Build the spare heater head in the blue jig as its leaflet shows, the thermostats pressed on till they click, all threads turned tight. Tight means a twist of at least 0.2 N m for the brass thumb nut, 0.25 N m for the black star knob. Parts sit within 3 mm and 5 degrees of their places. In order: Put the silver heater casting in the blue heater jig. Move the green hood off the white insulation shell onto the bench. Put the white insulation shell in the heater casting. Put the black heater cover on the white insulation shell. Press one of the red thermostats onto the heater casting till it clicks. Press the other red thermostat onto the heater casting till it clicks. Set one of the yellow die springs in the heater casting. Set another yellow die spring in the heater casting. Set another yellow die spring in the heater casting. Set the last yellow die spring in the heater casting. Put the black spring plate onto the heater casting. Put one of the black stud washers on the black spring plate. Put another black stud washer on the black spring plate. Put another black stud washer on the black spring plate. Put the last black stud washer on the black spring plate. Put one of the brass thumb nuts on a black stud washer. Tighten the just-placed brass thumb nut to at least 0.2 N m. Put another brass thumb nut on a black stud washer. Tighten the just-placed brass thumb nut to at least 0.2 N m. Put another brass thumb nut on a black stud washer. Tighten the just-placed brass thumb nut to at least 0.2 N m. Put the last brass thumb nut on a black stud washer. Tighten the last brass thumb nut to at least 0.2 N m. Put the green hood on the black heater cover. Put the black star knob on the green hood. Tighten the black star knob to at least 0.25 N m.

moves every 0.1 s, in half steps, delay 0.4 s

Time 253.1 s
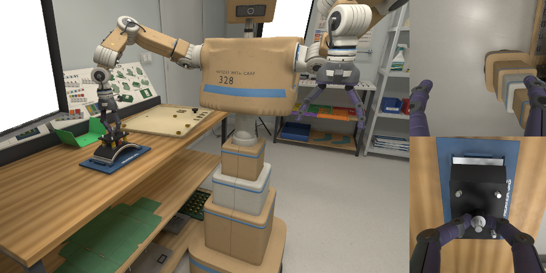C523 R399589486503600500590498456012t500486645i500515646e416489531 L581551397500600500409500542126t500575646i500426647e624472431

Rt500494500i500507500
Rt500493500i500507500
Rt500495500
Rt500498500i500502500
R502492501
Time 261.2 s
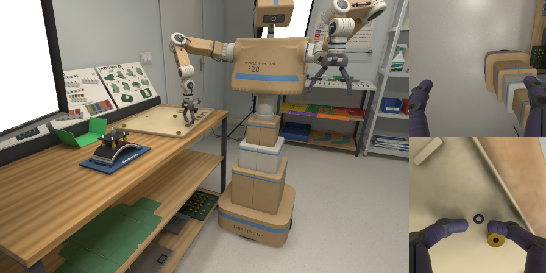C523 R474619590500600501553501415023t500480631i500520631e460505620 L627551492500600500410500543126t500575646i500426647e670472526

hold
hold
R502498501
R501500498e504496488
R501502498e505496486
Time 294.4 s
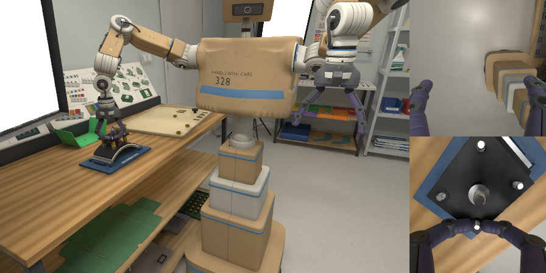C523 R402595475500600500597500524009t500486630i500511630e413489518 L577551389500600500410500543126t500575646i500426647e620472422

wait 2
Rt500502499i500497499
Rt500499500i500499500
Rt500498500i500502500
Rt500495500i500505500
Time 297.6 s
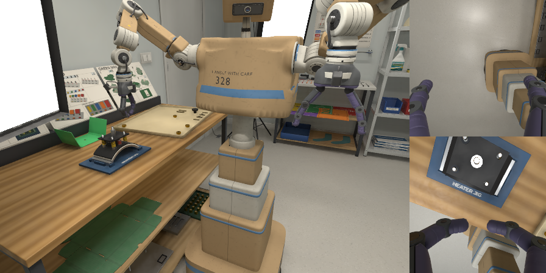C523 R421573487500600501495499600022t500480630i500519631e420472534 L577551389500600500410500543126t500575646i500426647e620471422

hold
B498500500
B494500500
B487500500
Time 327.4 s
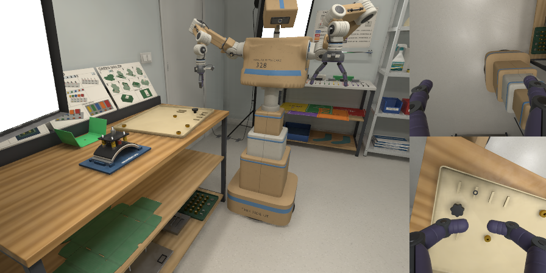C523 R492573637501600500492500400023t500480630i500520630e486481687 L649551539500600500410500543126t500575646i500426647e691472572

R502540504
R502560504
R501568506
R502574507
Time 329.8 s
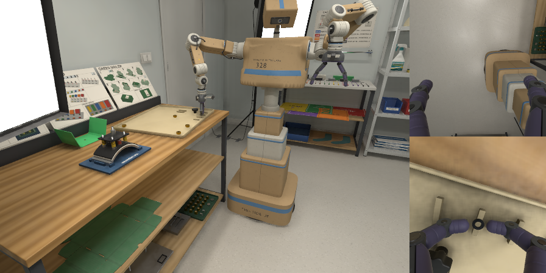C523 R492620639500600500491500400016t500484630i500516630e480504668 L649551539500600500410500543126t500575646i500426647e692471572

Rt500500499i500497498
Rt500502498i500494496
R502494501i500493496
R500480503t500501499i500497499
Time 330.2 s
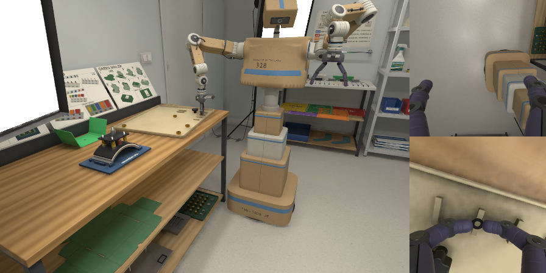C523 R492620639500600500491500400011t500486630i500513631e480504668 L649551539500600500410500543126t500575646i500426647e692471572

R502460504t500502499i500497500
R503432502
R503408502t500503499
R502394501i500496499
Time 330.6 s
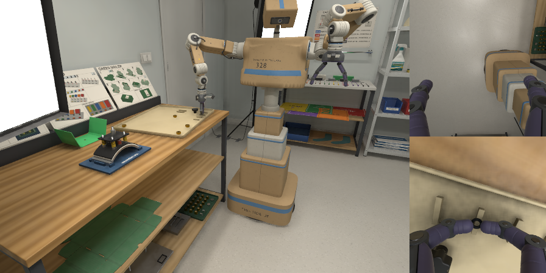C523 R492617639500600500491500400008t500486629i500511629e480503669 L649551539500600500410500543126t500575646i500426647e692471572

R500394500500498500500
R492392494500492500500
R482394487502486501500t500503499i500495498
R466406475503474500500
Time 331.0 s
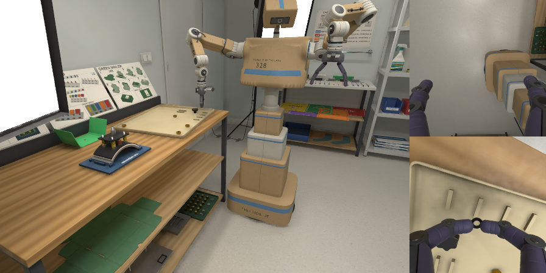C523 R493599639500600499491499400007t500487629i500511630e481492677 L649551539500600500410500543126t500575646i500426647e692471572

R450422463503460500500
R435444449502448501500t500502499i500497498
R431466446500444500500t500501500i500498499
R441482456500454500500
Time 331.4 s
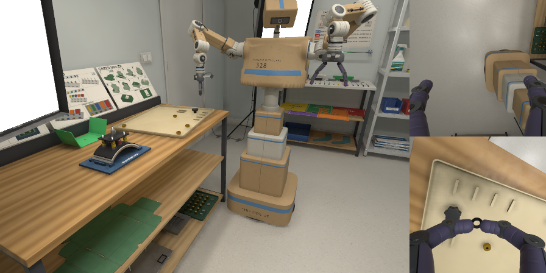C523 R489581637500600499501499400007t500487629i500510631e486481684 L649551539500600500410500543126t500575646i500426647e692471572

R458492469499468502500i500499499e503506462
R480496487498482503500e498508479
R494498498e499506492
Re499502494
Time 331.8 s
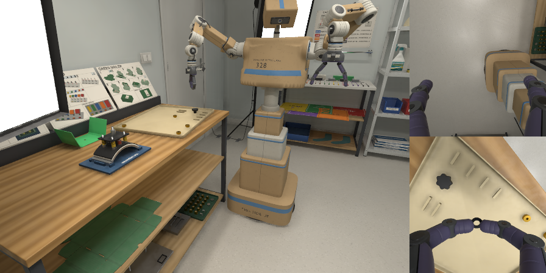C523 R474573625501600500538500408006t500487630i500510630e490477675 L649551538500600500410500543126t500575646i500426647e692471572

Rt500499500
hold
Ri500499500
Rt500501500i500500501
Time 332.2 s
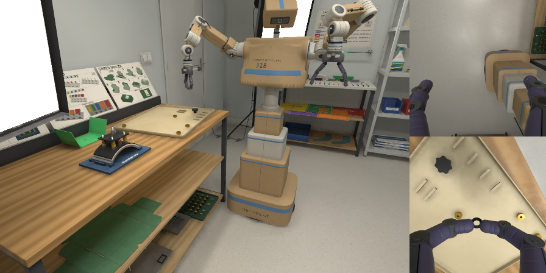C523 R472573624500600499543499410006t500487630i500510630e489478673 L649550539500600500410500543126t500575646i500426647e692471572

R503496502t500501500
R504496505
hold
Ri500500499
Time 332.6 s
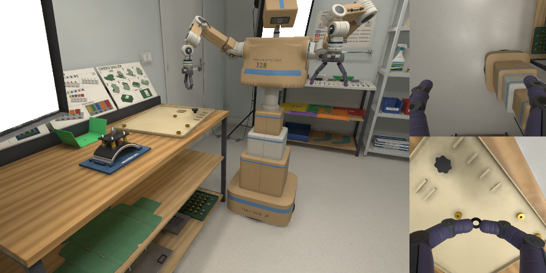C523 R473573624500600499543500410007t500486630i500510630e489478673 L649551539500600500410500543126t500575646i500426647e692471572

R502498501
hold
hold
B502500500
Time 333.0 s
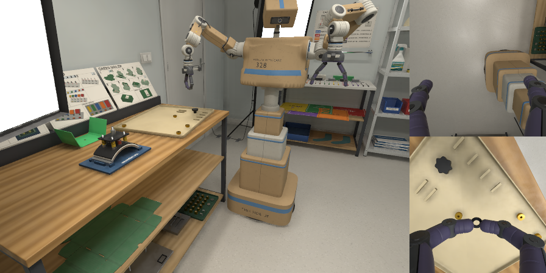C523 R473573625500600499543499410007t500487630i500510631e489478674 L649551539500600500410500543126t500575646i500426647e692471572

B506500500
B510500500
B514500500
B517500500
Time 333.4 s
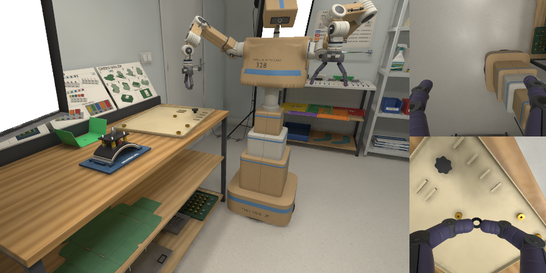C523 R473573624500600499543499410007t500487630i500511630e489478673 L649550538500600500410500543126t500575646i500426647e692471572

B520500499
B524500499
B526500500
B529500500
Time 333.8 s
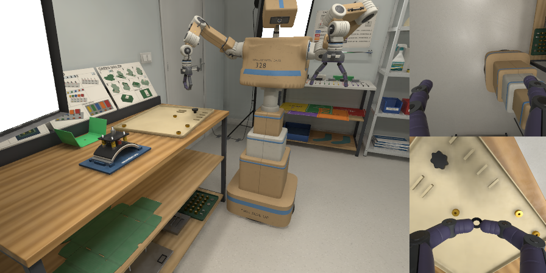C523 R470573619500600499543499410007t500487630i500511630e487478668 L646551533500600500410500543126t500575646i500426647e689471567

B533500499
B535501499
B537501500
B539500500
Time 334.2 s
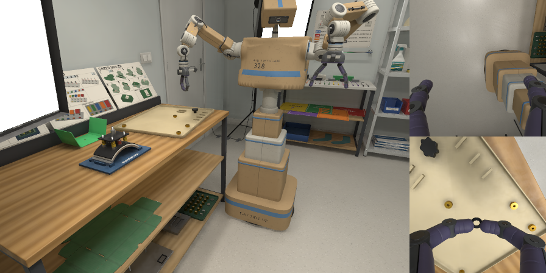C523 R466573610500600499543499410007t500487630i500511630e482478659 L642551524500600500410500543126t500575646i500426647e685471557

B542500499
B544500499
B545500499
B546500499
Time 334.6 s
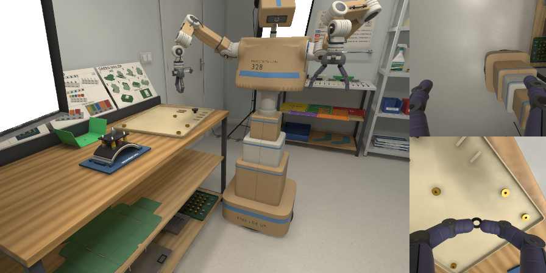C523 R458573595500600499543499410007t500487630i500511630e476478645 L634551508500600500410500543126t500575646i500426647e678471543

R503496502 B549500499
B549501499
B550501499
B551500499
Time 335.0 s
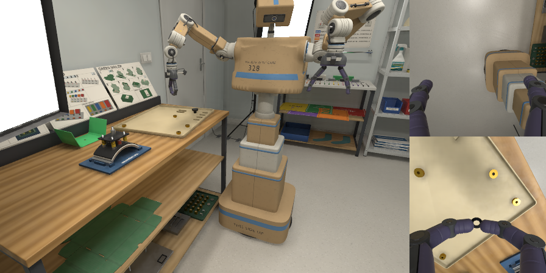C523 R451573580500600499542499409007t500487630i500511630e468478629 L627551493500600500410500543126t500575646i500426647e670471526

B550500500
B550500500
B551500499
B550500499
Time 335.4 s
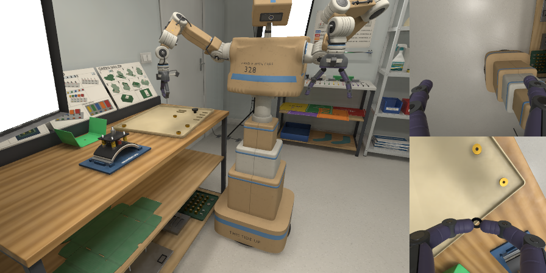C523 R441573559500600499542500409007t500487630i500511630e459478610 L616551472500600501410500543126t500575646i500426647e661471507

B548501499
B548501499
B547500499
B546500499
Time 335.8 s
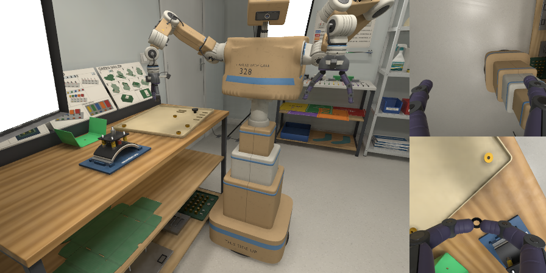C523 R432573541500600499542500409007t500487630i500511630e450478592 L607551453500600501410500544126t500575646i500426647e652471488

B543500500
B542500500
B540500499
B538500499
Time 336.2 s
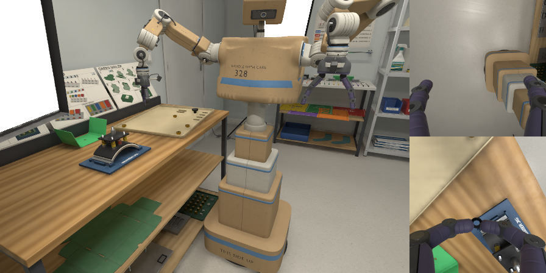C523 R425573526500600499542499409007t500487630i500511630e442478575 L599551438500600500410500544126t500575646i500426647e643471471

B535500499
B532500500
B529501500
B526501500
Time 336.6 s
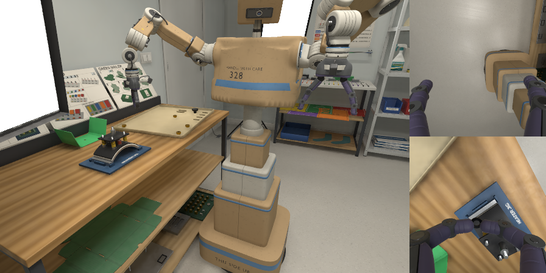C523 R417573511500600499542499409007t500487630i500511630e434478560 L592551423500600500410500544126t500575646i500426647e636471456

B522500499
B520500499
B516500500
B513500500
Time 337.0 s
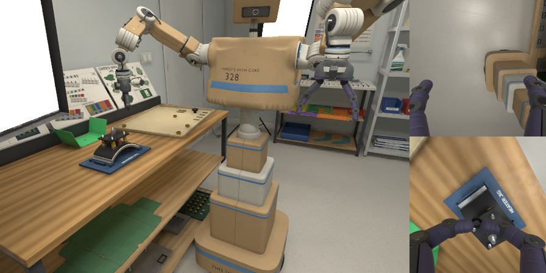C523 R412573500500600499542499409007t500487630i500511630e429478549 L587551412500600500410500544126t500575646i500426647e630471445

B510500500
B506500500
hold
hold
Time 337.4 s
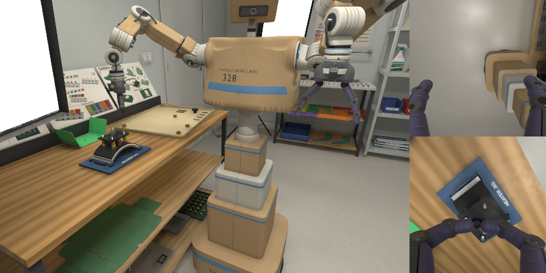C523 R409573494500600499541499409007t500487630i500511630e426478543 L583551405500600500410500544126t500575646i500426647e627471438

hold
hold
hold
R505516494
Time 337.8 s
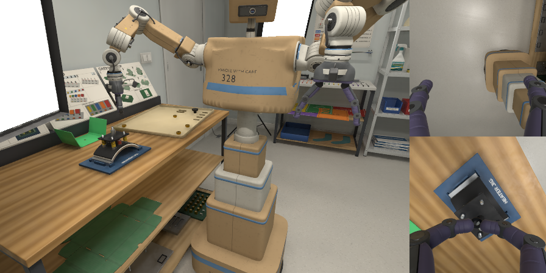C523 R408573493500600499541499409007t500487630i500511630e425478542 L583550404500600500410500544126t500575646i500426647e627471437

R508538489
R508560489503498500500
R506570492
R502562497
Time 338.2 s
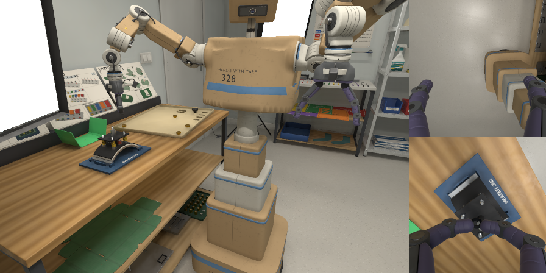C523 R409576492500600499542500409007t500487630i500511630e425479541 L583551404500600500410500544126t500575646i500426647e626471437

R502542501
R503520502
R503506502
R502498501
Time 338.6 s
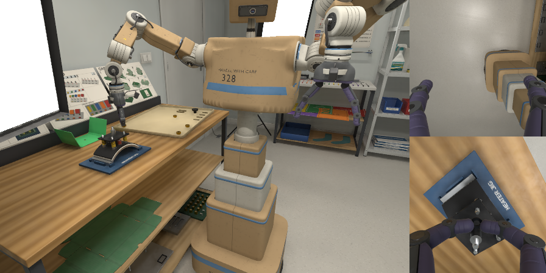C523 R409588490500600501542501409007t500487630i500511630e423486534 L583551404500600500410500544126t500575646i500426647e626471437

hold
hold
hold
R502496501
